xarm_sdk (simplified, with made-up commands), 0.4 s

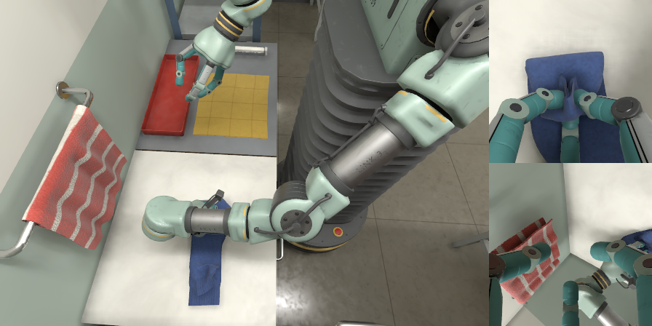R 507 79 1100, 58 34 -74, -77 54 -34, 47, tips 0 -31 147, 27 16 147, -27 16 147. L 460 303 808, -38 -27 -88, -87 44 24, 5, tips 0 9 146, 8 -8 146, -9 -5 145. Base. Camera 371 530 1556, 1 -48 -88, -100 -1 -1
right.set_servo_cartesian([507.1, 79.1, 1100.1, -155.1, 35.3, -110.5])
right.set_gripper_position(279)
right.move_thumb(0.0, -31.0, 146.9)
right.move_index(27.4, 15.5, 146.5)
right.move_middle(-27.3, 15.9, 147.0)
left.set_servo_cartesian([459.6, 303.0, 808.4, 164.9, -23.8, -110.6])
left.set_gripper_position(27)
left.move_thumb(0.0, 9.1, 145.9)
left.move_index(8.3, -7.9, 145.8)
left.move_middle(-8.7, -5.4, 145.3)
base.move(0.0, 0.0, 0.0)

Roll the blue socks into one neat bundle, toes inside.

right.set_servo_cartesian([507.4, 79.1, 1100.0, -155.1, 35.3, -110.5])
right.set_gripper_position(277)
right.move_thumb(0.0, -31.2, 147.0)
right.move_index(27.5, 15.4, 146.9)
right.move_middle(-27.5, 15.4, 147.1)
left.set_servo_cartesian([470.1, 310.5, 820.6, 164.8, -23.9, -110.6])
left.set_gripper_position(391)
left.move_thumb(0.0, 42.9, 146.1)
left.move_index(37.3, -20.9, 145.9)
left.move_middle(-37.4, -21.9, 145.9)
base.move(-0.1, -0.1, 0.0)
